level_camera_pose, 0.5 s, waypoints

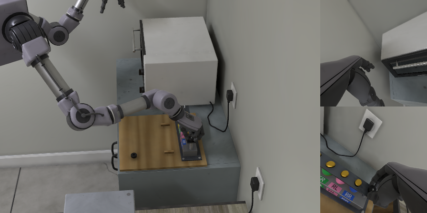R 119 1258 1495, 1 100 0, 100 -1 5, 15, tips 15 32 124, 22 62 125, 5 62 124, -12 43 56, -28 40 51. L -241 1026 2212, 0 100 0, -82 0 -57, 96, tips 15 12 123, 26 -105 124, 5 -106 125, -16 -106 122, -40 -102 103. Base. Camera 1354, 0 59 80, 100 0 0
R530815624501600500600499505015t500500500i500500500m500500500r500500500l500500500 L440757803500600500418500443096t500500500i500500500m500500500r500500500l500500500 B500500500

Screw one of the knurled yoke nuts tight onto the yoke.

R530814624500600500600499504020t499497500i500503500m500503501l500499501
